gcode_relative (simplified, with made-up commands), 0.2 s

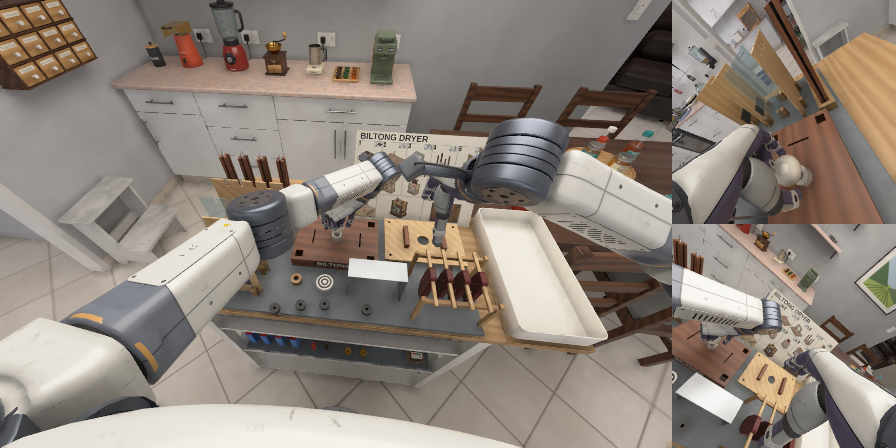R 467 -141 337, 0 0 -100, 100 0 0, 96, tips 15 -12 123, 21 106 124, 4 106 125, -13 107 122, -28 104 102. L 608 55 120, -1 0 -100, 26 -97 0, 33, tips 15 -14 125, 15 -79 125, 6 -44 74, -10 -40 66, -21 -39 59. Base. Head 6 50. Camera 127 8 692, 64 7 -76, 11 -99 0

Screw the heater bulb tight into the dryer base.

T2 G91 G1 X0.0 Y0.0 Z0.0 A0.0 B0.0 C0.0 S25.2
T2 M100 (thumb) 0.1 -2.5 0.0
T2 M100 (index) 0.0 2.5 0.0
